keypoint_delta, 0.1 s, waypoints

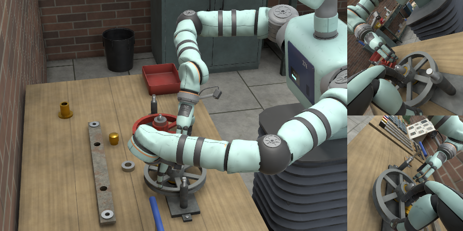R 37 876 1241, 0 100 1, -36 1 -93, 38, tips 13 14 104, 17 65 105, 4 65 105. L -23 879 1082, 0 100 1, -27 1 -96, 54, tips 13 -6 105, 18 -73 106, 4 -73 105. Base. Camera 970, 0 53 85, 100 0 0

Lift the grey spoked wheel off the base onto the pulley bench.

R500512501500500503499499494t500500500i500500500m500501500 L501511501495499495507500501t500500500i500500500m499499500 B500501500
